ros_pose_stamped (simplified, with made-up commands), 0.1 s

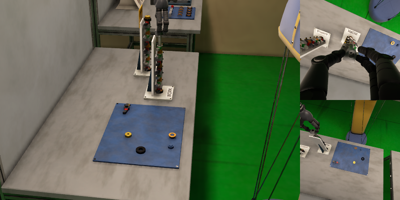R 636 -498 365, -1 0 -100, -17 98 0, 31, tips 0 -25 179, 15 32 178, -15 27 181. Base. Camera 667 1321 1022, 1 -86 -51, -100 -1 0
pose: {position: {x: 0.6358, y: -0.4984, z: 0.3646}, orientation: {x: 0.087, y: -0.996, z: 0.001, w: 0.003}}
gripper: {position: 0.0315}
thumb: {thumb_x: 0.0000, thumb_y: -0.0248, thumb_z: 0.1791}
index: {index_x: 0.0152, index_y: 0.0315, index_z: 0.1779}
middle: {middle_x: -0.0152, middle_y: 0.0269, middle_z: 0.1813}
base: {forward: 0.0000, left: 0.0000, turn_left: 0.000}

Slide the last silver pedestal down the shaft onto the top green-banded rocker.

pose: {position: {x: 0.6359, y: -0.4981, z: 0.3549}, orientation: {x: 0.087, y: -0.996, z: 0.001, w: 0.002}}
gripper: {position: 0.0168}
thumb: {thumb_x: 0.0000, thumb_y: -0.0209, thumb_z: 0.1781}
index: {index_x: 0.0152, index_y: 0.0314, index_z: 0.1787}
middle: {middle_x: -0.0152, middle_y: 0.0223, middle_z: 0.1805}
